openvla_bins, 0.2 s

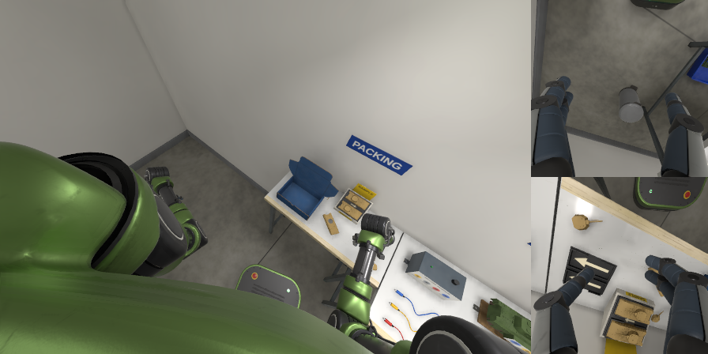R 455 301 801, 0 54 84, -98 -16 10, 72, tips 0 -45 146, 12 44 147, -12 44 147. L -490 168 917, 0 54 84, -35 79 -50, 126, tips 0 75 145, 12 -74 147, -12 -74 147. Base. Camera 963, 0 -54 -84

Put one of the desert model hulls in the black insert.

128 128 128 128 128 128 145 128 128 128 128 128 128 128 128 128 128 128 128 128 128 128 255 128 128 128 128 128 128 128 128 128 137 159 138
